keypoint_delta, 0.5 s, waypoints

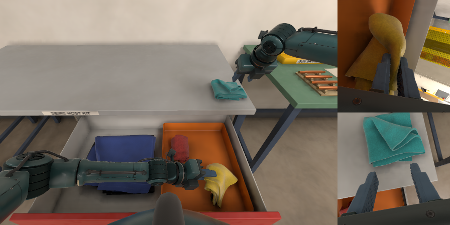R 281 325 540, 0 85 52, 100 -1 1, 48. L 147 545 264, 87 45 17, 46 -89 1, 12. Base. Head 0 43. Camera 639, 0 68 73, 100 0 0

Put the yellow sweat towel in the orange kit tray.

L475497500489526501489514500 B500500500
